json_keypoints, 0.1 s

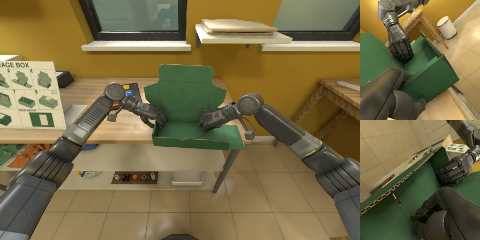R 570 -124 822, 40 5 -92, -11 99 1, 0, tips 14 39 123, 20 52 126, 3 50 124, -12 48 121, -27 49 108. L 574 109 828, 5 -19 -98, 7 98 -19, 4, tips 16 -44 121, 21 -62 124, 4 -63 124, -13 -64 121, -27 -66 109. Base. Head 0 35. Camera 159 0 1276, 72 0 -69, 0 -100 0
{"right": {"points": [522.2, -129.4, 932.4, 570.8, -133.5, 822.3, 568.7, -113.6, 822.4], "thumb": [13.6, 39.1, 123.0], "index": [19.5, 52.1, 125.7], "middle": [3.4, 49.9, 124.4], "ring": [-11.7, 47.5, 121.0], "little": [-26.6, 48.7, 108.5]}, "left": {"points": [567.3, 132.1, 945.4, 574.5, 120.9, 825.6, 572.9, 97.3, 830.1], "thumb": [15.9, -43.7, 121.1], "index": [21.3, -62.2, 124.3], "middle": [4.1, -63.2, 124.0], "ring": [-12.6, -64.3, 121.0], "little": [-27.3, -66.3, 109.4]}, "base": [0.0, 0.0, 0.000], "head": [0.002, 0.612]}

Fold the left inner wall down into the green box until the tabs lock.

{"right": {"points": [522.6, -129.3, 931.3, 571.1, -133.4, 821.2, 568.9, -113.5, 821.3], "thumb": [16.5, 65.9, 110.2], "index": [19.2, 33.6, 116.9], "middle": [4.8, 42.4, 120.2], "ring": [-11.7, 45.4, 119.7], "little": [-27.3, 48.8, 109.2]}, "left": {"points": [556.7, 131.4, 943.7, 574.0, 117.7, 825.3, 572.4, 98.1, 829.0], "thumb": [16.3, -53.2, 117.7], "index": [20.3, -54.7, 122.3], "middle": [4.1, -60.7, 123.0], "ring": [-12.4, -63.2, 119.9], "little": [-27.2, -65.2, 109.3]}, "base": [0.1, 0.0, 0.000]}
